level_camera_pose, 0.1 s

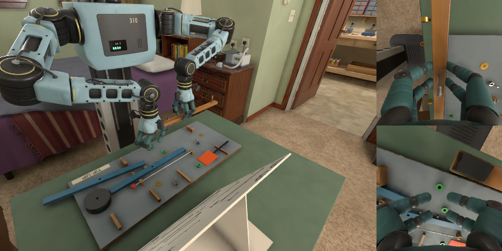R -123 454 560, 0 100 0, 45 0 89, 23, tips 19 -20 109, 19 19 109, -19 19 109, -19 -19 109. L -8 431 762, -1 100 0, 68 0 -73, 18, tips 19 17 131, 19 -17 131, -19 -17 131, -19 17 131. Base. Camera 1274, 2 54 84, 100 -3 0
R469614390500600500545500589023t500500500i500500500m500500500r500500500 L498608440499600500568500427018t500500500i500500500m500500500r500500500 B500500500

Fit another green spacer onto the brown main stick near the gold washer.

R469616390500600500545500589023 L498608440500600500568500427004t500488495i500519492m500518492r500481493
